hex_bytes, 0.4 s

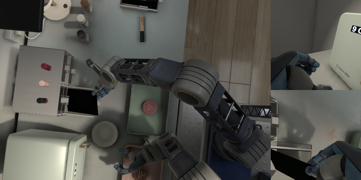R -153 1211 41, -65 50 -57, 43 86 27, 0, tips 12 32 104, 17 43 105, 4 43 105, -11 39 102. L -57 1186 -213, -80 57 18, 22 0 98, 47, tips 13 -9 105, 17 -70 106, 3 -69 105, -10 -69 102. Camera 1317, 0 100 4, 100 0 0

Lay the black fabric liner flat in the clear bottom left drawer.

8D180D8E38E181F884FFF8008008008008008008008008008008008008007FF80080080080069B800800800800800800800800800800800800
